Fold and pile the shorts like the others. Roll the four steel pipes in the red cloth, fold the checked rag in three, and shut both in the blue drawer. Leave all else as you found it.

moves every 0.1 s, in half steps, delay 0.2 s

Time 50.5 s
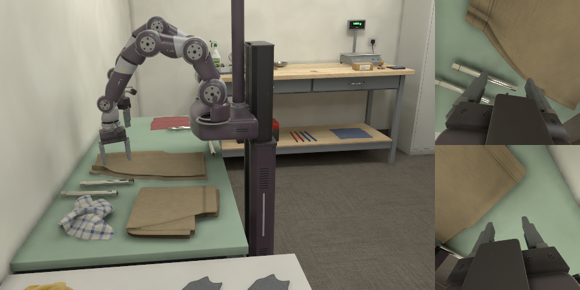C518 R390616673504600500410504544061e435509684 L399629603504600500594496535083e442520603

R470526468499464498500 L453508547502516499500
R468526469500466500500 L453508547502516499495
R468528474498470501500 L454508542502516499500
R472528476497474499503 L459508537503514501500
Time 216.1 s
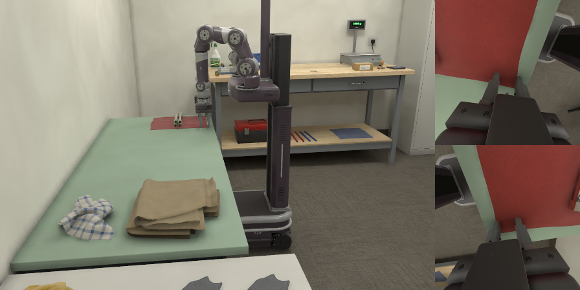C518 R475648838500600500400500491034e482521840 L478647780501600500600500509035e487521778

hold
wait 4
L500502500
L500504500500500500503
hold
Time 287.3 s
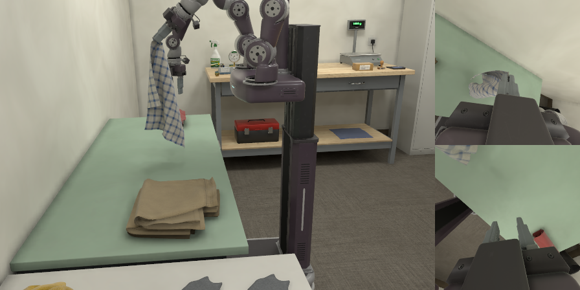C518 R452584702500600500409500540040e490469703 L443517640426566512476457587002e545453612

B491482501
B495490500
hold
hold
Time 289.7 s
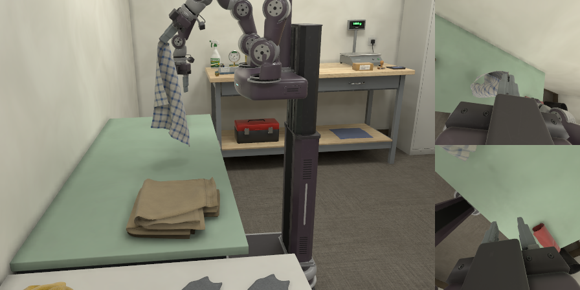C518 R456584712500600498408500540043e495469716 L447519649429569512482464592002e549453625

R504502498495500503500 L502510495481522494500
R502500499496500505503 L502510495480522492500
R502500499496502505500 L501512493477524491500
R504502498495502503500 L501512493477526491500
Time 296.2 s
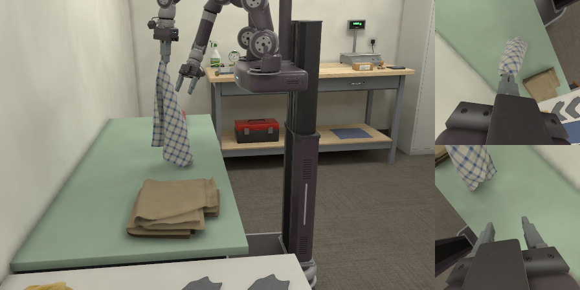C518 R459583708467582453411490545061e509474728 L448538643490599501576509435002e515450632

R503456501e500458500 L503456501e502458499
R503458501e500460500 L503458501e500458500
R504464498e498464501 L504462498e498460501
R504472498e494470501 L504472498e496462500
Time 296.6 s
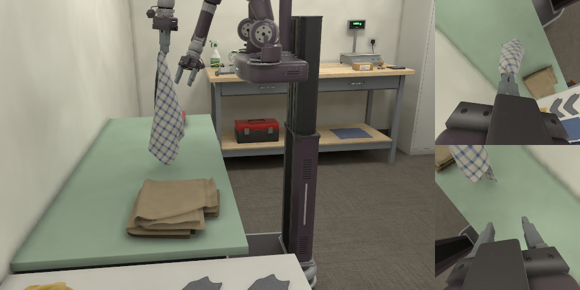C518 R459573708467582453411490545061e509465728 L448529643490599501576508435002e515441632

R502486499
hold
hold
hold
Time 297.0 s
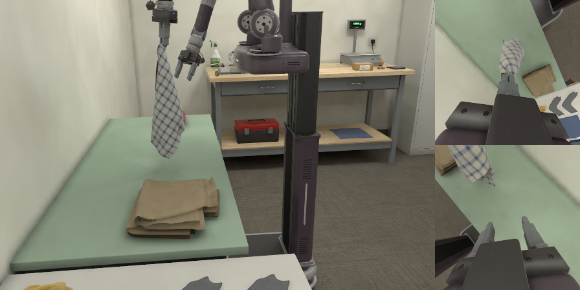C518 R459568708467582453411490545061e508459728 L448523643490599501576508435002e514434632

hold
hold
hold
hold
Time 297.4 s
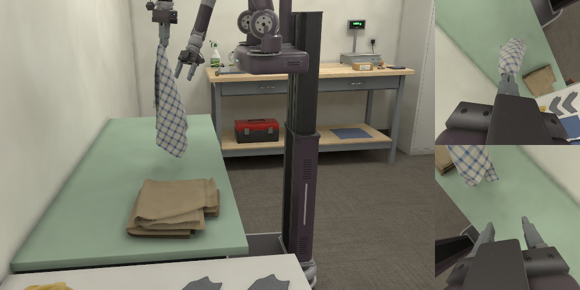C518 R459568708467582453411490545061e508459728 L448523643490599501576508435002e514434632

hold
hold
hold
hold
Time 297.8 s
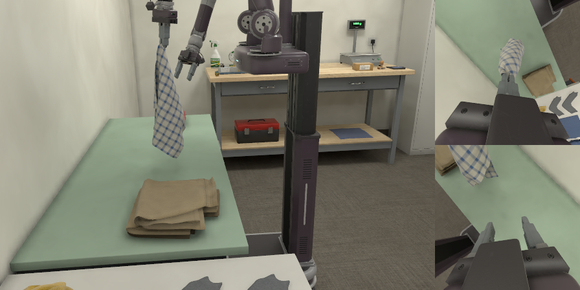C518 R459568708467582453411490545061e508459728 L448523643490599501576508435002e514434632

hold
hold
hold
hold
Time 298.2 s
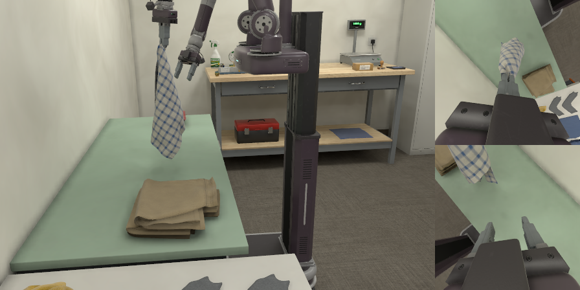C518 R459568708467582453411490545061e508459728 L448523643490599501576508435002e514434632

hold
hold
hold
hold
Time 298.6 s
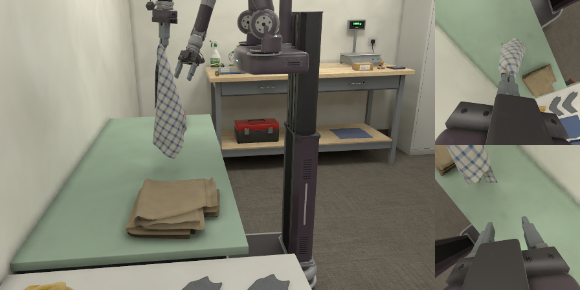C518 R459568708467582453411490545061e508459728 L448523643490599501576508435002e514434632

hold
hold
hold
hold
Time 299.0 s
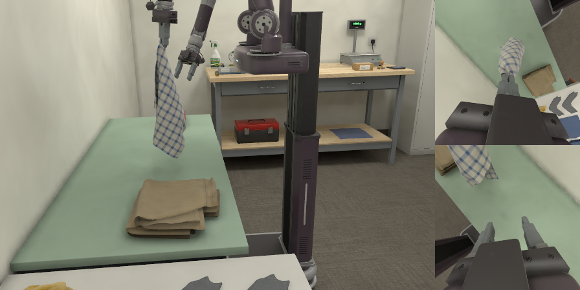C518 R459568708467582453411490545061e508459728 L448523643490599501576508435002e514434632

hold
hold
hold
hold
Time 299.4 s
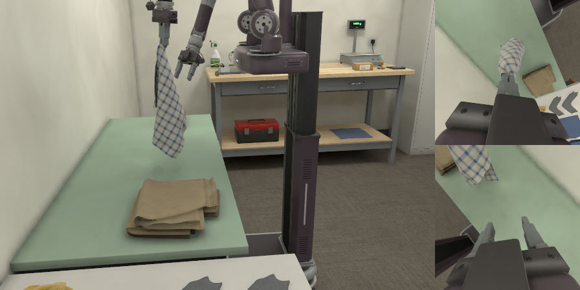C518 R459568708467582453411490545061e508459728 L448523643490599501576508435002e514434632

hold
hold
hold
hold
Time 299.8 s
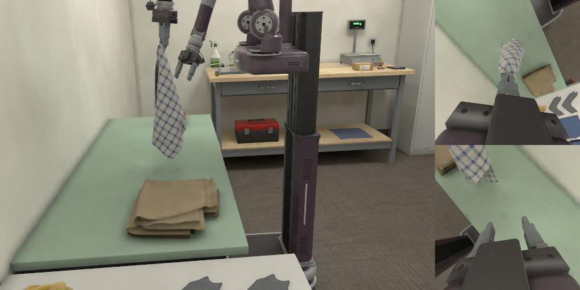C518 R459568708467582453411490545061e508459728 L448523643490599501576508435002e514434632

hold
hold
hold
hold
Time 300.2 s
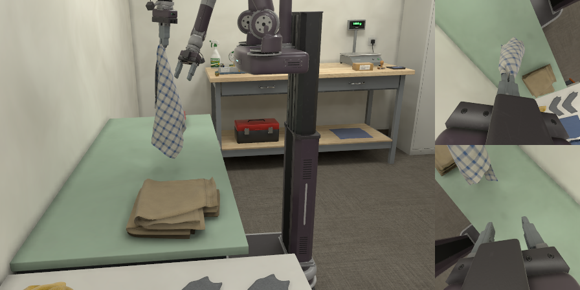C518 R459568708467582453411490545061e508459728 L448523643490599501576508435002e514434632

hold
hold
hold
hold
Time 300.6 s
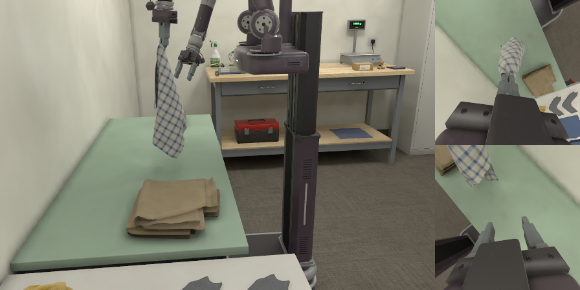C518 R459568708467582453411490545061e508459728 L448523643490599501576508435002e514434632

hold
hold
hold
hold
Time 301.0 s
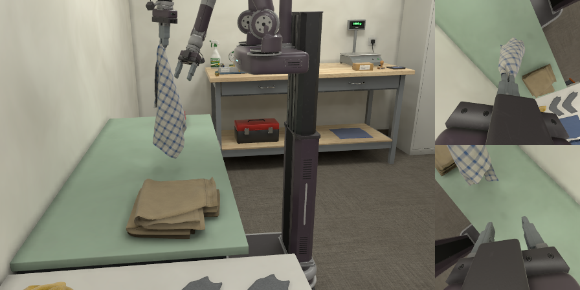C518 R459568708467582453411490545061e508459728 L448523643490599501576508435002e514434632

hold
hold
hold
hold
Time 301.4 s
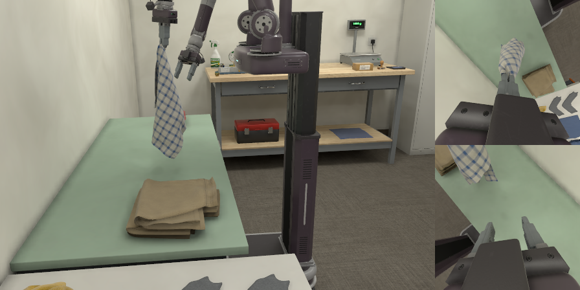C518 R459568708467582453411490545061e508459728 L448523643490599501576508435002e514434632

hold
hold
hold
hold
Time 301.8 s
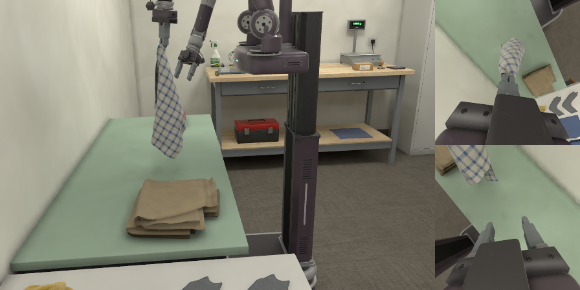C518 R459568708467582453411490545061e508459728 L448523643490599501576508435002e514434632

hold
hold
hold
hold
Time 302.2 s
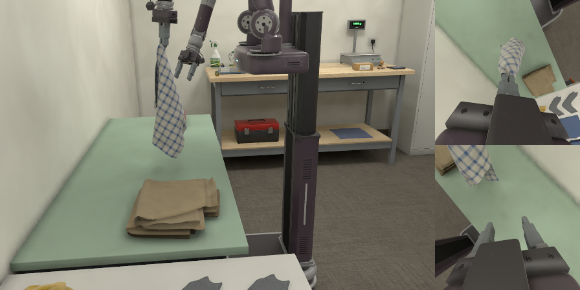C518 R459568708467582453411490545061e508459728 L448523643490599501576508435002e514434632

L504498498500498500500
R504498498500500500497 L504498498501494502500
L503498501501488502500
R503498496498500501500 L503498501502482499500
R503498494 L502498499502478499500
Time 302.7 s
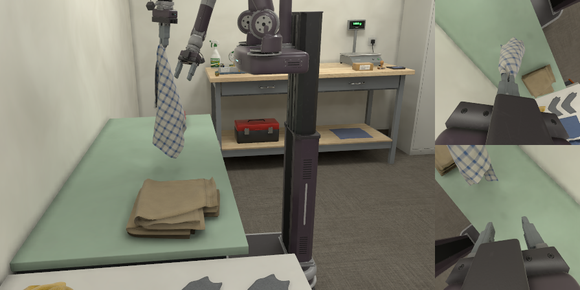C518 R459568708467582453411490545060e508459728 L448523643489599501577509437002e514434632

R503498494498498501500 L502498499503474501500
R505498493498498501500 L504498498503468501500
R504500491 L504498500504464500500
R504498491496498500500 L504498500504464500500
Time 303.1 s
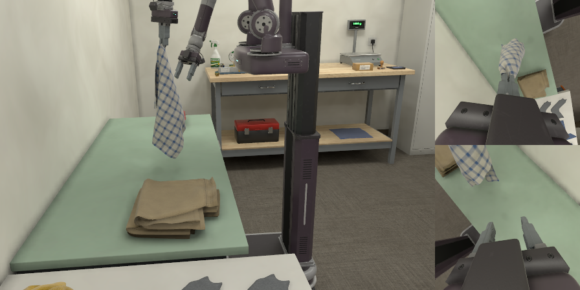C518 R459568707467581452411490545058e508459728 L448523643489599501586510450002e514434632

R504498491 L504498498503464501500
R503498489496498502500 L502498499503464501500
R503498489496498502500 L503498501504464500500
R503498489496498500500 L503498501504464500500
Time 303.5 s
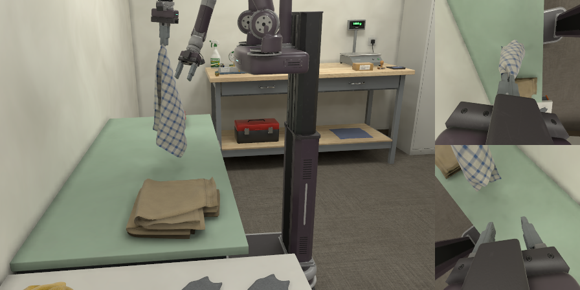C518 R459568705468580450411491544058e508460728 L448523643489599501596511476002e514434632

R505500488496498500497 L504498498504464500500
R505500488496498502500 L504498498504464500500
R504498487496498502500 L504498498504462498500
R506498486494498501500 L502498499502464499500
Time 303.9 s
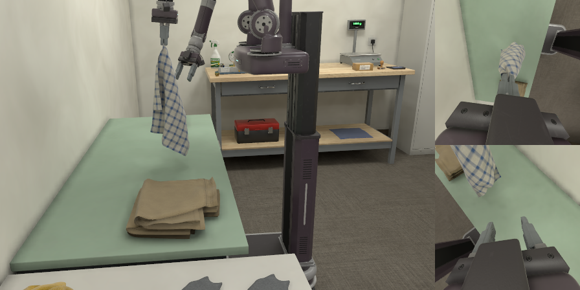C518 R460568703468579447410492543055e508461727 L448523643489599501599511503002e514434632

R505498484494498501500 L503498501503464501500
R505498484494498501500 L503498501503466501500
R505498484494496501500 L504498498504468500500
R505498484494496501500 L504498498504468500500
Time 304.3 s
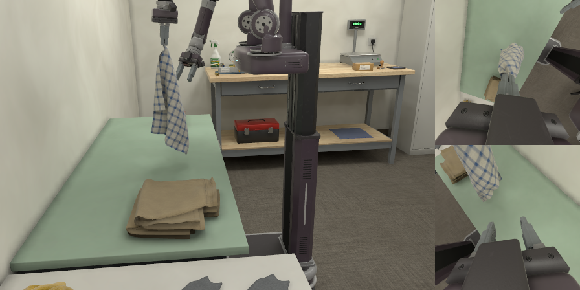C518 R460568700468576444410493542055e508462727 L448523643489599501595510530002e514434632

R505498484494496501500 L502498499504466500500
R507500483494498501500 L503498501502466499500
R506500481494498501500e492506497 L504498500502464499500
R506498481494496501500e490504498 L504498500504464500500
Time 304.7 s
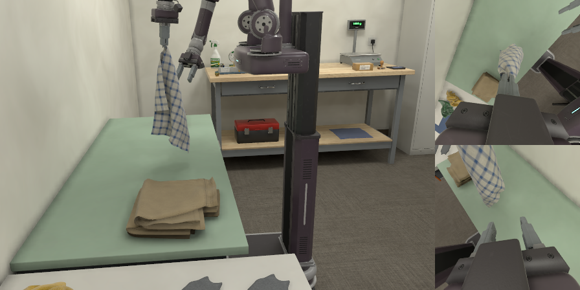C518 R461568697469574440408494540055e507463727 L448523643489599501584509553002e514434632

R505498484494496501500e492506497 L502498499504462500500
R505498484494498501500e495508498 L502498499504464500500
R507498483494498501497e495506498 L504498498504464500500
R507498483494496501500 L504498498503464501500
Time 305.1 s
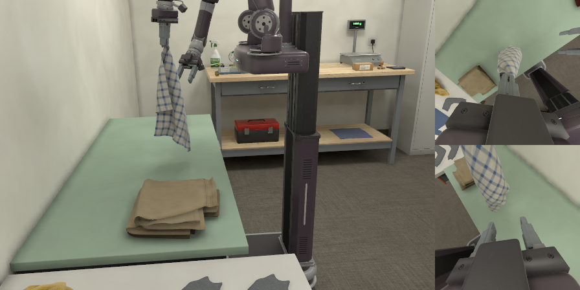C518 R461568693470570436408496538055e505464726 L448523643489599501567506574002e514434632

R507498483494496501500 L504498500503464501500
R507498483494496501500 L503498501504464500500
R506498481492496502500 L503498501504462500500
R504498482 L502498499504464500500
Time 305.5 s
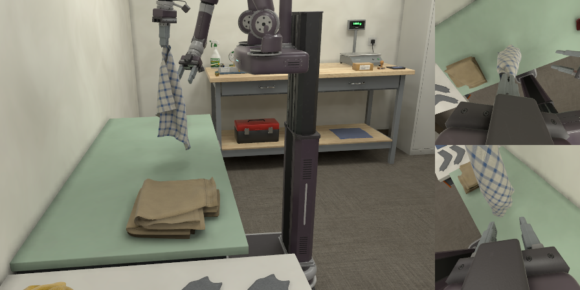C518 R462568689471567432407497536052e504465725 L448523643489599501545504589002e514434632

R504500482495498503500 L504498498504466500500
R507498483492496502500 L504498498503466501500
R507498483492496502497e489508497 L503498501503466501500
R505498484494498501500e489506497 L503498501504468500500
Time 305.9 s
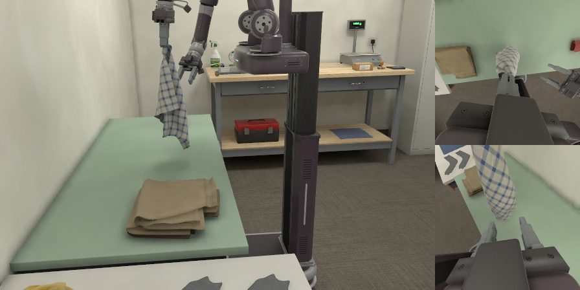C518 R462569686472564428406497534052e504467725 L448523643489599501519501598002e514434632

R505498484494498501500e491506496 L503498501504468500500
R507500483494496501500 L504498498502466499500
R505498484494496501500 L504498498502464499500
R506498486 L502498499504462500500
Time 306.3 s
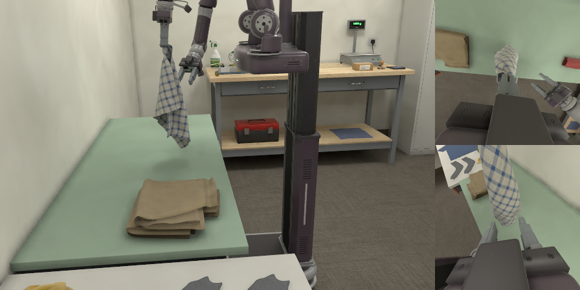C518 R463568682473560424405498532049e502469724 L448523643489599501494498600002e514434632

R507498487496498500500 L503498501504464500500
R506498486494498501500 L504498500504464500500
R504498487495498503500 L504498500504464500500
R505498488496498502500e513512495 L502498499503464501500e502500499
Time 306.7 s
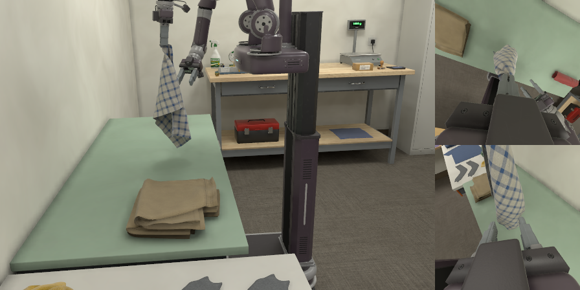C518 R464568679475557422405499530049e501470723 L448523643489599501467496594002e514434632

R505498488497498499500e529516494 L502498499503464501500e500500500
R505498488498498501500e522510495 L503498501504464500500
R505498488498498501497e506504495 L504498500504466500500
R503498489e500502496 L502498499503468501500
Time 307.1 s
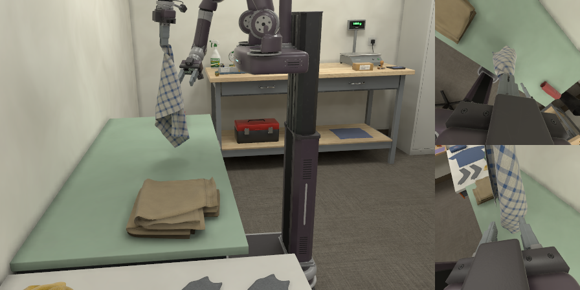C518 R464569676476554420404499529049e503473722 L448523643489599501443493582002e514434632

R502498490 L502498499503470501500
L502498499502474499500
L502498499502478499500
R504498498 L503498501503480501500
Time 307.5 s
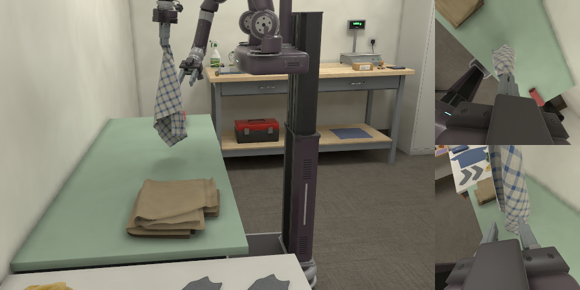C518 R464568674476553419404499528046e504474721 L448523643489599501425491565002e515434632

R503498496 L504498500503484501500
R503500496 L504498500502490499500
L502498499500494500500
R502498499 L502498499500496500500
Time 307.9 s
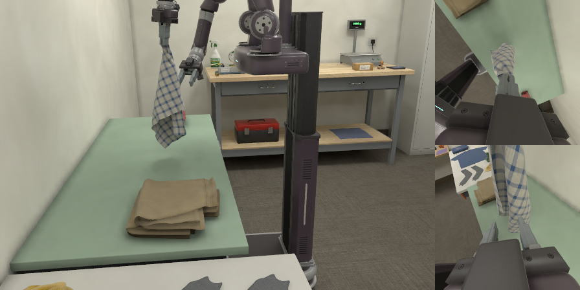C518 R465568673476553419404499528046e504474720 L448523643489599501416490553002e515434632

hold
L503498501
hold
hold
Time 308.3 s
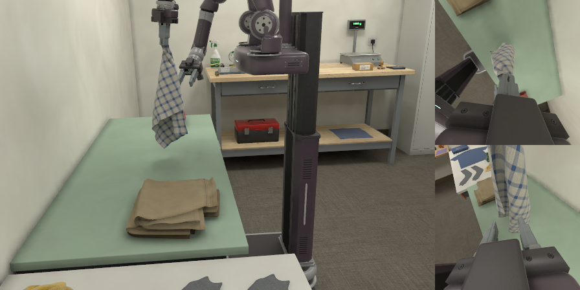C518 R464568673476553419404499528046e504474720 L448523643489599501414490550002e514434632

hold
hold
R503500501
hold
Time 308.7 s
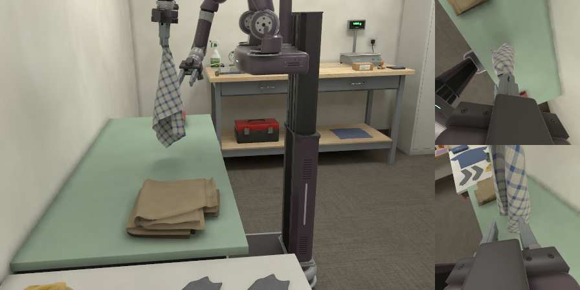C518 R464568673476553419404499528046e504474720 L448523643489599501414490551002e514434632

hold
hold
hold
hold
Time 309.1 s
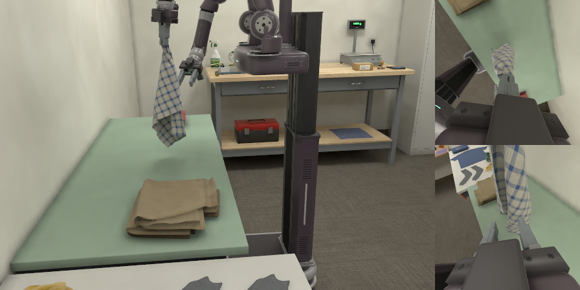C518 R464569673476553419404499528046e504474720 L448523643489599501414490551002e514434632

hold
hold
hold
hold
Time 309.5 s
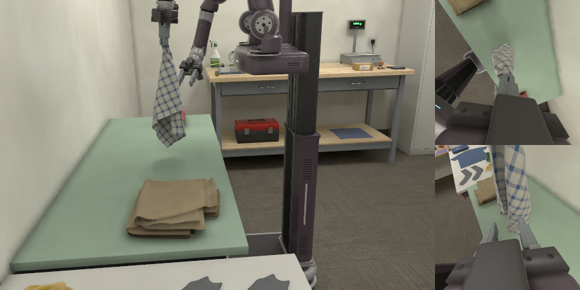C518 R464569673476553419404499528046e504474720 L448523643489599501414490551002e514434632

hold
hold
hold
hold
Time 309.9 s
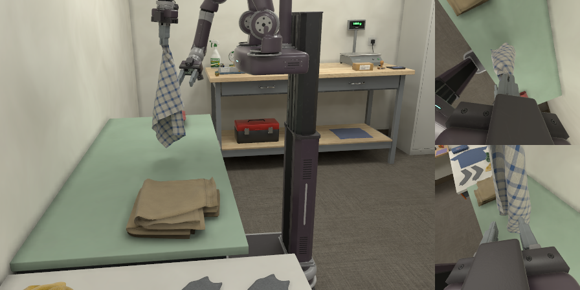C518 R464569673476553419404499528046e504474720 L448523643489599501414490551002e514434632

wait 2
R504500495500500500497
R506502490
R507506483498498501500
R508510476e487508489
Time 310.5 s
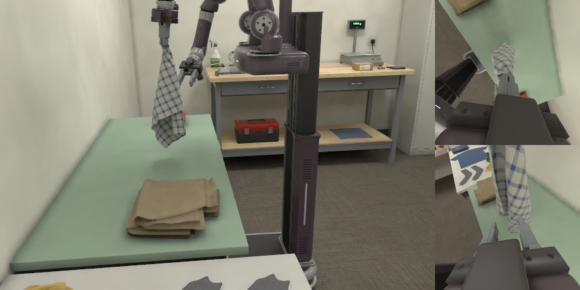C518 R465569673476553419404499528045e504474720 L448523643489599501414490551002e514434632

R508512471e482506482
R510514468500500500497e482506478
R511516465e480508474 Le498500501
R511516465e484510474
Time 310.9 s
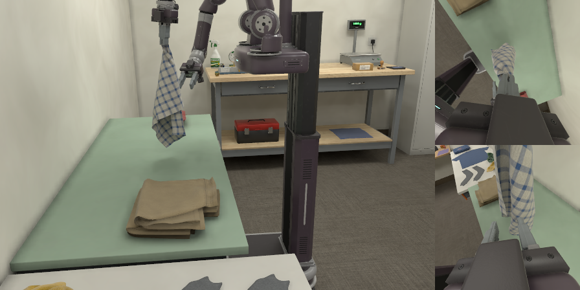C518 R466571668477553418404499527043e502475717 L448523643489599501414490551002e514434632

R510516468e491514475
R508514471
R504512473
R502512474
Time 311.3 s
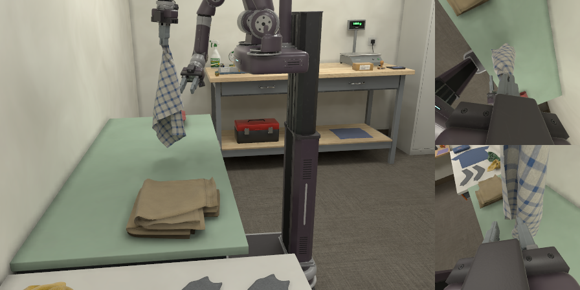C518 R467575661477553418404500527040e499478712 L448523643489599501414490551002e514434632

R500514475
R498514474
R497514472
R495514473
